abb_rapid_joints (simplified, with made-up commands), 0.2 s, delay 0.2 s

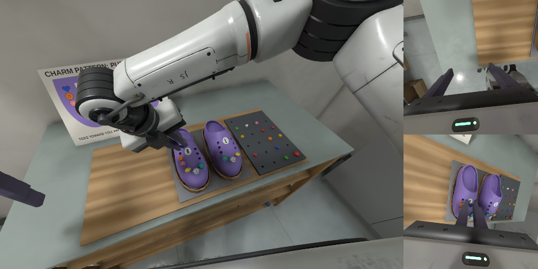R joints 113 -8 -107 92 -84 91 79, 421 21 979, 31 -33 -89, 21 -89 40, 14. L joints 107 94 -85 135 -75 106 -124, 271 369 1022, 0 0 -100, 22 -98 0, 110. Torso joints 369. Base. Head -7 49. Camera 147 -9 1335, 65 -8 -76, -12 -99 0
T_ROB_R: MoveAbsJ [112.6,-7.8,-107.4,92.1,-84.4,90.9,79.2], v10, fine, tool0;
T_ROB_R: g_MoveTo 13.6;
T_ROB_L: MoveAbsJ [106.9,93.7,-85.5,135.2,-75.3,105.7,-123.7], v10, fine, tool0;
T_ROB_L: g_MoveTo 109.8;
Set_torso [368.9];
Set_base [0.0,0.0,0.0];
Set_head [-7.0,49.2];

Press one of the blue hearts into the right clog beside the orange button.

T_ROB_R: MoveAbsJ [110.8,-13.5,-108.7,87.9,-85.6,90.9,80.5], v150, fine, tool0;
T_ROB_R: g_MoveTo 11.8;
T_ROB_L: MoveAbsJ [106.9,93.8,-85.5,135.2,-75.3,105.7,-123.8], v10, fine, tool0;
Set_base [-0.1,0.0,0.0];
